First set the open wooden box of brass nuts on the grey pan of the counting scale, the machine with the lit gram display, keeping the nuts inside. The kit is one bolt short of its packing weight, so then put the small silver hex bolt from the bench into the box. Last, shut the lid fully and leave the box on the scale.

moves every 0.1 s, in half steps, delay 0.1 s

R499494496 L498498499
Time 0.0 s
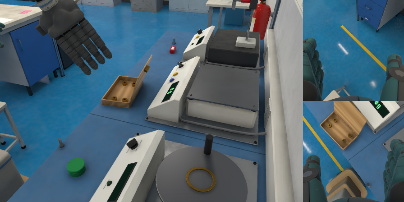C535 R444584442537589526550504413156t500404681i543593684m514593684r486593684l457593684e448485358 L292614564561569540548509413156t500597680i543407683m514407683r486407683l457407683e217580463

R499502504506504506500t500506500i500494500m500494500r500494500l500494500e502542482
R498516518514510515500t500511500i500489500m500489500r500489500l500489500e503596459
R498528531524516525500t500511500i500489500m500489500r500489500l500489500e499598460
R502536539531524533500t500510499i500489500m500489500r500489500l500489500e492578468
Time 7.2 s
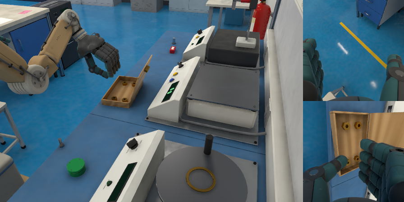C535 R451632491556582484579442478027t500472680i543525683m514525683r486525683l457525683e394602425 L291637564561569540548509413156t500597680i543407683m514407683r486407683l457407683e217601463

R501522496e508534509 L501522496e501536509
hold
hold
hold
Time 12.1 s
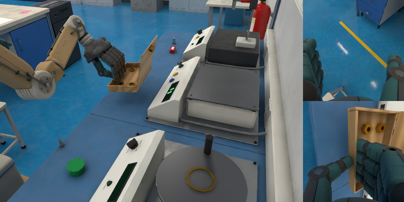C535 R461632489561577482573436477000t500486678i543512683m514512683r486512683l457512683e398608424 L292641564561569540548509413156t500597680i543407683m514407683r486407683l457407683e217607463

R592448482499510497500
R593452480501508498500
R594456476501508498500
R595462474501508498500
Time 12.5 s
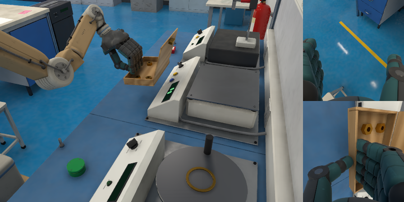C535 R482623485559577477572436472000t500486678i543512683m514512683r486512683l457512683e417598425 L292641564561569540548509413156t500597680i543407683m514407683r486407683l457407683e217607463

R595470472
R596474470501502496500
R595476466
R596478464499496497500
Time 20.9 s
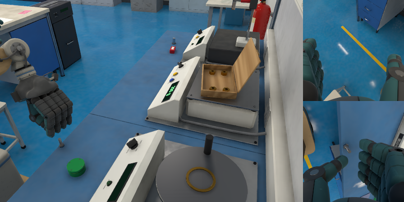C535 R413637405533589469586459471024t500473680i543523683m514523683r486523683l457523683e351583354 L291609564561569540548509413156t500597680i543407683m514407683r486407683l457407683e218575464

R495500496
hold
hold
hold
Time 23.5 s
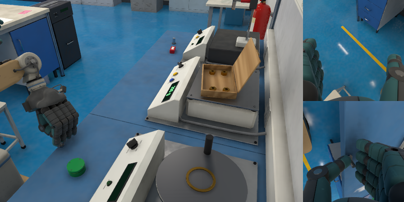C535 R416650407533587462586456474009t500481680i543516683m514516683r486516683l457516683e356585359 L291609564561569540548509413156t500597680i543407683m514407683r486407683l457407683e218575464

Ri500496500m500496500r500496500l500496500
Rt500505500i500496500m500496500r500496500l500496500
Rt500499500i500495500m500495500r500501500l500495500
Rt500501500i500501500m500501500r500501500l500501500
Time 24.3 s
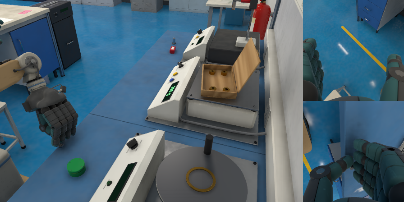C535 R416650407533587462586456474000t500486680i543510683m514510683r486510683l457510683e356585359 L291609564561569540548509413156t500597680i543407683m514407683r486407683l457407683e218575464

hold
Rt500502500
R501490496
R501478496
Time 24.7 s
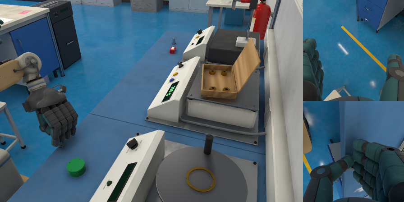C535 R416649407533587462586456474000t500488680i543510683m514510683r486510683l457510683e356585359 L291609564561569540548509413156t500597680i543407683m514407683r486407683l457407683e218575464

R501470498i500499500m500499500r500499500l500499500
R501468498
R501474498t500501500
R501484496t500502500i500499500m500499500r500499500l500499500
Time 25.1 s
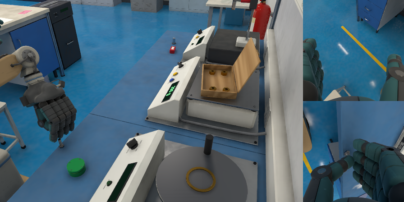C535 R416643407533587463586456474000t500489680i543509683m514509683r486509683l457509683e355585358 L291609564561569540548509413156t500597680i543407683m514407683r486407683l457407683e218575464

Rt500502499i500498499m500498499r500498499l500498499
R503498499t500503498
Rt500503498i500498499m500498499r500498499l500498499
R501498498t500503499
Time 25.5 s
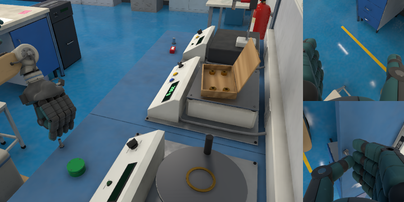C535 R416642407533587462586456474000t500490679i543508683m514508683r486508683l457508683e356585358 L291609564561569540548509413156t500597680i543407683m514407683r486407683l457407683e218575464

Rt500501500i500499500m500499500r500499500l500499500
Rt500497500i500503500m500503500r500503500l500503500
Rt500490501i500510501m500510501r500510501l500510501
Rt500485501i500514501m500514501r500514501l500514501
Ri500511500m500511500r500511500l500511500
hold
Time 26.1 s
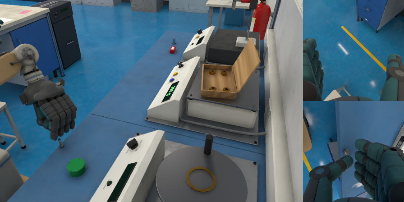C535 R416642407533587462586456474007t500483680i543516684m514516684r486516684l457516684e356585358 L291609564561569540548509413156t500597680i543407683m514407683r486407683l457407683e218575464

hold
Ri500501500m500501500r500501500l500501500
R501500498
R500510494
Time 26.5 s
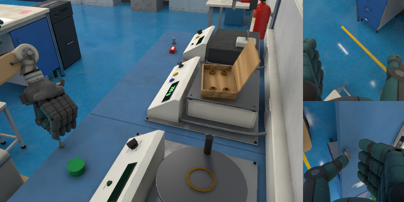C535 R416642407533587462586456474021t500475680i543522683m514522683r486522683l457522683e356585358 L291609564561569540548509413156t500597680i543407683m514407683r486407683l457407683e218575464

R501522492
R501526492
R502524494
R501520496
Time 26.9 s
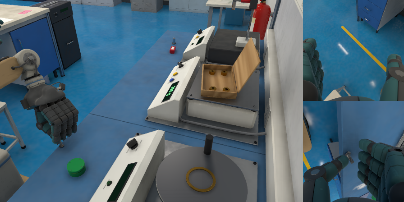C535 R416647406533587462586456474022t500475680i543522683m514522683r486522683l457522683e356585358 L291609564561569540548509413156t500597680i543407683m514407683r486407683l457407683e218575464

R501516498
R501508498
hold
hold
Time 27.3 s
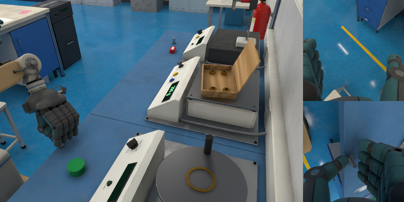C535 R416650406533587462586456474022t500474680i543522683m514522683r486522683l457522683e356585358 L291609564561569540548509413156t500597680i543407683m514407683r486407683l457407683e218575464

hold
Rt500505500i500496500m500496500r500496500l500496500
hold
Rt500505500i500495500m500495500r500495500l500495500
Rt500505500i500495500m500495500r500495500l500495500
Rt500505500i500496500m500496500r500496500l500496500
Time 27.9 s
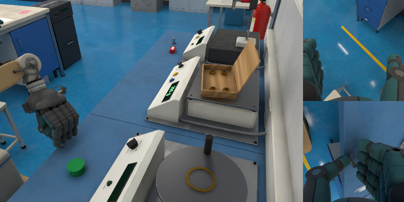C535 R416650406533587462586456474016t500478680i543519683m514519683r486519683l457519683e356585358 L291609564561569540548509413156t500597680i543407683m514407683r486407683l457407683e218575464

Rt500505500i500495500m500495500r500495500l500495500
Rt500505500i500495500m500495500r500495500l500495500
Rt500505500i500495500m500495500r500495500l500495500
Rt500500499i500495500m500495500r500501500l500495500
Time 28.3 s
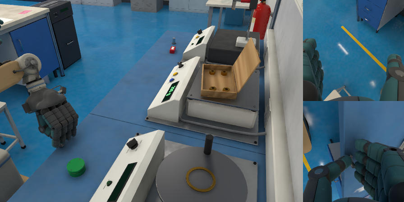C535 R416650406533587462586456474005t500483681i543513683m514513683r486513683l457513683e356585358 L291609564561569540548509413156t500597680i543407683m514407683r486407683l457407683e218575464

Rt500502499i500500499m500500499r500500499l500500499
Rt500504498i500499499m500499499r500500499l500499499
Rt500507497r500499499
hold
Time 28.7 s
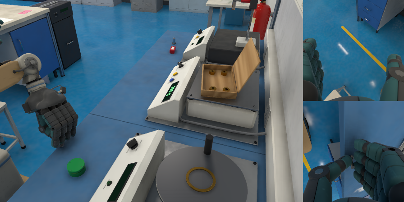C535 R416650406533587462586456474003t500483680i543512683m514512683r486512683l457512683e356585358 L291609564561569540548509413156t500597680i543407683m514407683r486407683l457407683e218575464

Rt500505499
Rt500502500
Rt500500501
hold
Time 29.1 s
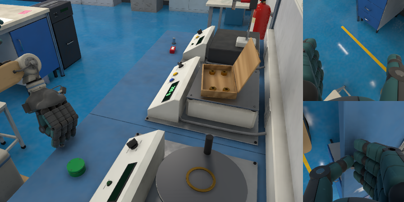C535 R416650406533587462586456474000t500487679i543511683m514511683r486511683l457511683e356585358 L291609564561569540548509413156t500597680i543407683m514407683r486407683l457407683e218575464

R503492499
R506478500
R518470504
R529472507
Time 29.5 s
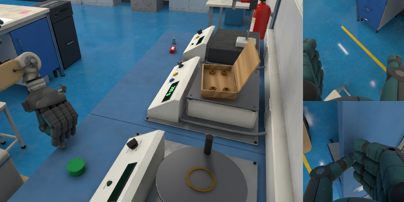C535 R417648406533587462586456474000t500486680i543511683m514511683r486511683l457511683e356585358 L291609564561569540548509413156t500597680i543407683m514407683r486407683l457407683e218575464

R530478510t500501499
R519486506t500502499
R508494501i500499500m500499500r500499500l500499500
Rt500502499
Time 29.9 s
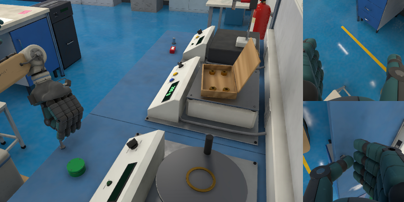C535 R422643408533587462586456474000t500487679i543511683m514511683r486511683l457511683e365585358 L292609564561569540548509413156t500597680i543407683m514407683r486407683l457407683e218575464

Rt500503499i500499500m500499500r500499500l500499500
hold
R501496498t500499500i500501500m500501500r500501500l500501500
R500494500t500492501i500507501m500507501r500507501l500507501
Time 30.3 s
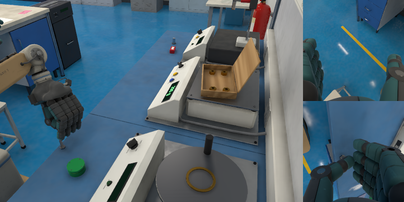C535 R422643408533587462586456474000t500489679i543510683m514510683r486510683l457510683e365585358 L291609564561569540548509413156t500597680i543407683m514407683r486407683l457407683e217575464

R496490499t500486502i500512501m500512501r500512501l500512501
R490490497t500486501i500511500m500511500r500511500l500511500
R487492496t500490501i500507500m500507500r500507500l500507500
R485494495
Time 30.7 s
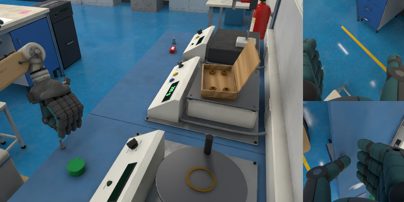C535 R421642408533587462586456474017t500478680i543521683m514521683r486521683l457521683e364585358 L292609564561569540548509413156t500597680i543407683m514407683r486407683l457407683e217575464

R487500489
R491506482
R495514477
R495520477
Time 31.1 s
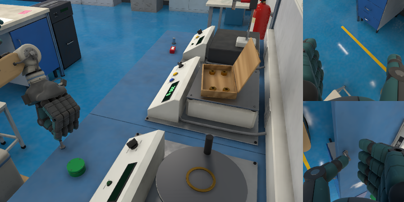C535 R418642405533587462586456474022t500475680i543522683m514522683r486522683l457522683e359585357 L291609564561569540548509413156t500597680i543407683m514407683r486407683l457407683e217575464

R497526484
R498528493
R501522498
R501516498
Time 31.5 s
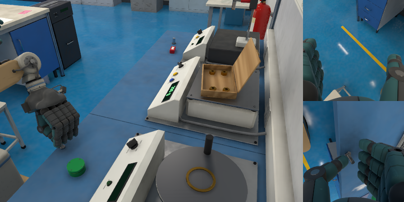C535 R417648403533587462586456474022t500474680i543522683m514522683r486522683l457522683e357584355 L291609564561569540548509413156t500597680i543407683m514407683r486407683l457407683e218575464

R501508498
hold
hold
Rt500501500i500499500m500499500r500499500l500499500
Rt500505500i500495500m500495500r500495500l500495500
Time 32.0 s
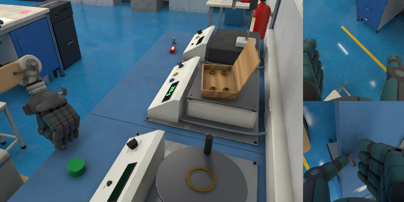C535 R417650403533587462586456474022t500474680i543522683m514522683r486522683l457522683e357584355 L291609564561569540548509413156t500597680i543407683m514407683r486407683l457407683e218575464

hold
Rt500505500i500495500m500495500r500495500l500495500
Rt500505500i500495500m500495500r500495500l500495500
Rt500505500i500495500m500495500r500495500l500495500
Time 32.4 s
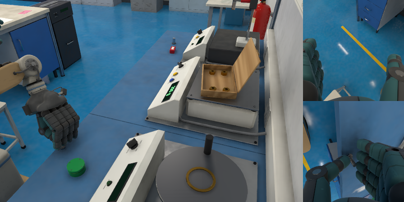C535 R417650403533587462586456474012t500479680i543517683m514517683r486517683l457517683e357584355 L291609564561569540548509413156t500597680i543407683m514407683r486407683l457407683e218575464

Rt500505500i500495500m500495500r500495500l500495500
Rt500501500i500495500m500495500r500499500l500495500
Rt500499500i500495500m500495500r500501500l500495500
Rt500501500i500499500m500499500r500499500l500499500
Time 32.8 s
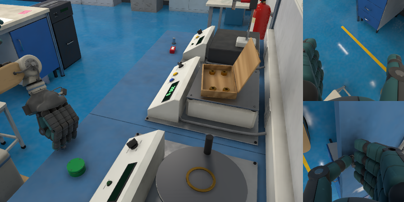C535 R417650403533587462586456474004t500482681i543512684m514512684r486512684l457512684e357584355 L291609564561569540548509413156t500597680i543407683m514407683r486407683l457407683e218575464

Rt500505498
Rt500507497i500499499m500499499r500499499l500499499
hold
Ri500498499m500498499r500498499l500498499
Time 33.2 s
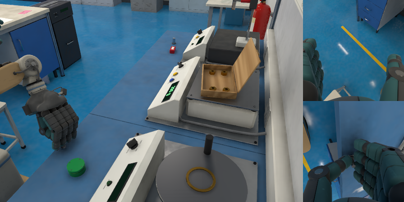C535 R417650403533587462586456474002t500483680i543511683m514511683r486511683l457511683e357584355 L291609564561569540548509413156t500597680i543407683m514407683r486407683l457407683e218575464

Rt500505499
hold
hold
R503482499
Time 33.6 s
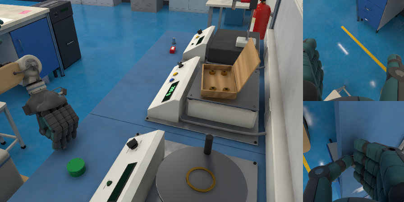C535 R417650403533587462586456474001t500484680i543511683m514511683r486511683l457511683e357584355 L291609564561569540548509413156t500597680i543407683m514407683r486407683l457407683e218575464

R508462501
R523446506501498498500
R542438514500494494500
R565446526501492492500
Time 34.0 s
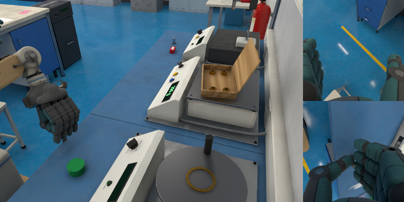C535 R421641404535586463586455475001t500484680i543511683m514511683r486511683l457511683e360584354 L291609564561569540548509413156t500597680i543407683m514407683r486407683l457407683e218575464

R585460536499490489500
R596466540500488487500
R596466540500488487500
R594464539502488488500
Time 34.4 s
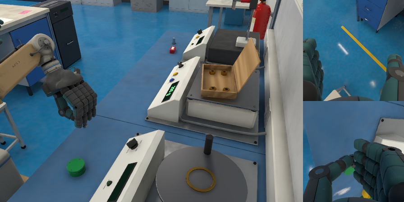C535 R437633411543583466584449481001t500484680i543511683m514511683r486511683l457511683e379584357 L292609564561569540548509413156t500597680i543407683m514407683r486407683l457407683e218575464

R593462539501488490500
R593462537501490492500
R595462537502490494500
R596462536501490496500
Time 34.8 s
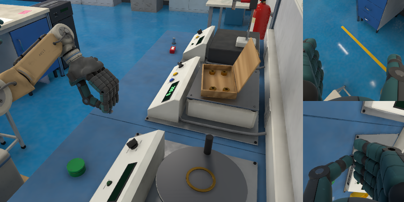C535 R458626421552580470581443488001t500484680i543511683m514511683r486511683l457511683e400579361 L292609564561569540548509413156t500597680i543407683m514407683r486407683l457407683e217575463

R596464536501492498500
R596464534504494501500
R596464534506494502500
R597464532508496502500
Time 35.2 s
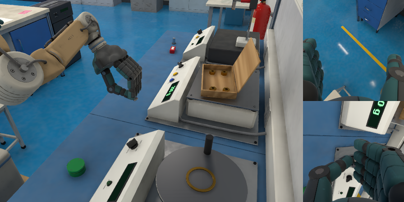C535 R483618430554580474582443492001t500484680i543511683m514511683r486511683l457511683e420569367 L292609564561569540548509413156t500597680i543407683m514407683r486407683l457407683e217575463

R597466532511498504500
R596468534513498504500
R596470534517498506500
R596470536522498503500
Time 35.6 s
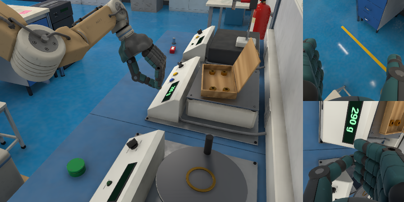C535 R506612438551584481584447489001t500484680i543511683m514511683r486511683l457511683e434557374 L292609564561569540548509413156t500597680i543407683m514407683r486407683l457407683e217575463

R596472536525498502500
R595476537527498500500
R595478537530498497500
R595482537532496492500
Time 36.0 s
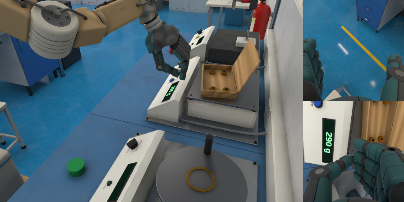C535 R528607447548588497586452480001t500484680i543511683m514511683r486511683l457511683e443547382 L292609564561569540548509413156t500597680i543407683m514407683r486407683l457407683e217575463

R595484537532496487500
R592490534531498483500
R587494531530498478500
R569498520525498476500
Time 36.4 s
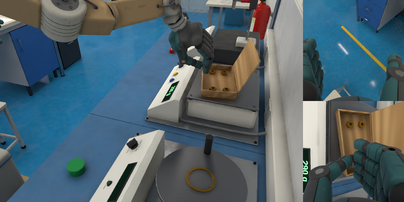C535 R550605455555582517582451470001t500484680i543511683m514511683r486511683l457511683e446541393 L292609564561569540548509413156t500597680i543407683m514407683r486407683l457407683e217575463

R549498510518500478500
R526500504509500484500
R508500502506500489500
hold
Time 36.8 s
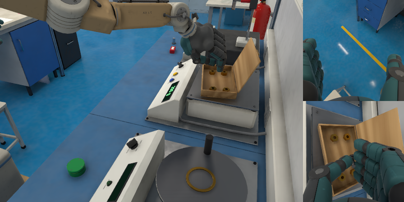C535 R561604458564572526576446464001t500484680i543511683m514511683r486511683l457511683e447538401 L292609564561569540548509413156t500597680i543407683m514407683r486407683l457407683e217575463

hold
hold
hold
R495494496
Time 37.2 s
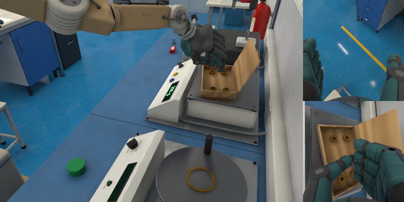C535 R561605458565571527575445463001t500484680i543511683m514511683r486511683l457511683e446539401 L292609564561569540548509413156t500597680i543407683m514407683r486407683l457407683e217575463

hold
L498500499
Re501502511 L498504499e508508507
R492492498 L496506499e508512507
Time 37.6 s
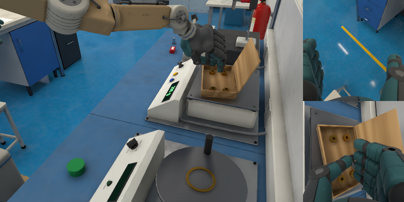C535 R562605458565571527575445463001t500484680i543511683m514511683r486511683l457511683e446539401 L292609564561569540548509413156t500597680i543407683m514407683r486407683l457407683e217575463

Re502508507 L497508497e506514506
Re502508507 L497512497e508516507
Re503512505 L496516499e508520507
Re503514503 L496518499e508524507
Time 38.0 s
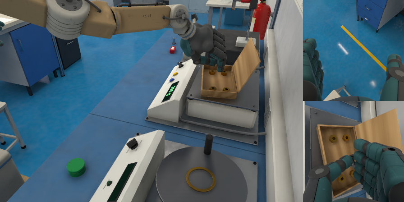C535 R561605458565571527575445463001t500484680i543511683m514511683r486511683l457511683e447542399 L292612564561569540548509413156t500597680i543407683m514407683r486407683l457407683e217577463

Re503516503 L498520499e508526507
Re504518501 L498522499e508528507
Re506518502 L496526499e508530507
Re506520502 L496528499e506532506
